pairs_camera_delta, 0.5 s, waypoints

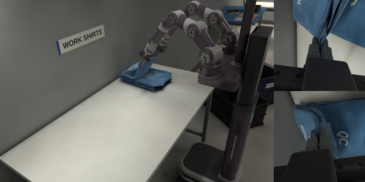R 151 -301 1913, -38 61 70, 72 67 -19, 8. L 35 -208 1758, -39 61 69, 72 67 -18, 8. Base. Camera 904, -4 -86 -50

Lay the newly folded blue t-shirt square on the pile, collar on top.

R: position x=+57 y=+84 z=+4 rotation rx=-6.9 ry=+5.2 rz=-8.5 grip=-6 | L: position x=+58 y=+87 z=+5 rotation rx=-7.0 ry=+5.3 rz=-8.4 grip=-3 | base forward=+0 left=+0 turn_left=+0.0
